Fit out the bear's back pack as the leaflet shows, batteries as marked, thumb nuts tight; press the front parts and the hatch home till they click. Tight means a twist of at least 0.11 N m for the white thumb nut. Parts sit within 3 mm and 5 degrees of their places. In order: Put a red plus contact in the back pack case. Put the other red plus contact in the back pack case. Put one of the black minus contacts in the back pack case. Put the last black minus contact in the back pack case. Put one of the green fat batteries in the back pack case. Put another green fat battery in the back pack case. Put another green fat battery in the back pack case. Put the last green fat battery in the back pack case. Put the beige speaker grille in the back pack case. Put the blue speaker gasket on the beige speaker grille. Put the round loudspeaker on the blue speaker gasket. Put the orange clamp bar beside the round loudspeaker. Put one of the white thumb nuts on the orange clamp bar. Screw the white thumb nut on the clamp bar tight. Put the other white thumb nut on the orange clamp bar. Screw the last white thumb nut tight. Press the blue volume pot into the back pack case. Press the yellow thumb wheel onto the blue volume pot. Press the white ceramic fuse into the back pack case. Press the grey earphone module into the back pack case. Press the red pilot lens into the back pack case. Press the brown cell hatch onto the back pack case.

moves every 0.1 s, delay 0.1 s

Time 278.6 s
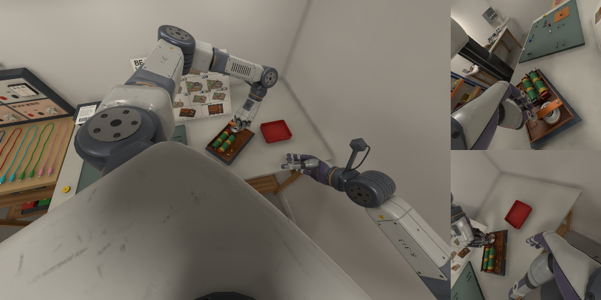C560 R555619310413541529549561562096t515488623i521606624m504606625r487607622l472604602e616588203 L518634362500600498563502578000t516457622i525446626m506449625r490459561l479460555e465556365 E547560

Ll500500501
Lt500504500i499496499
hold
Lt500499501
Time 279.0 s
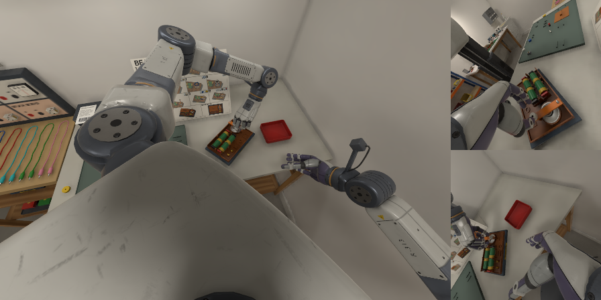C560 R555619310413541529549561562096t515488623i521606624m504606625r487607622l472604602e616588203 L518634362500600498563502578027t515475624i524432626m506433626r490460566l479461560e465556365 E547560

L501500501
L504499504502501500500
L505499505
hold
hold
